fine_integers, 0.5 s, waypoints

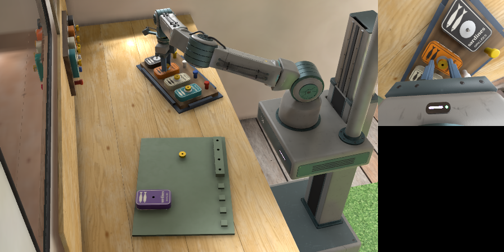R 477 -442 67, 1 1 -100, -56 -83 -1, 34. Base. Camera 769 1178 1174, -17 -73 -66, -97 24 -1
47717,-44210,6680,-29942,9098,-46,3446,0,0,0

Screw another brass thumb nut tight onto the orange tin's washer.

47617,-44319,6675,-31307,-303,-143,3446,-15,0,-14
